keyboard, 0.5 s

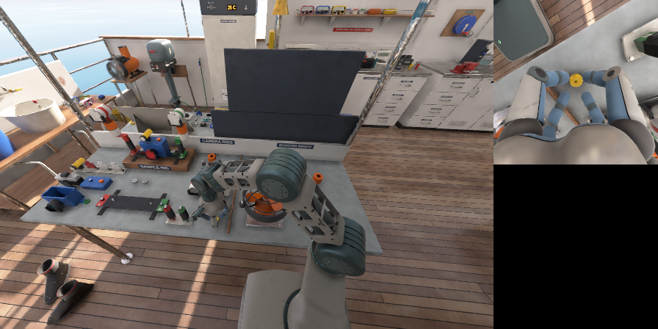R -142 691 361, 0 100 0, -21 0 98, 40, tips 0 -29 157, 30 0 158, 0 29 158, -29 0 158. Base. Head 9 45. Camera 732, 0 71 71, 100 0 0

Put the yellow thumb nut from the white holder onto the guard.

> a1 f19 s3 x1
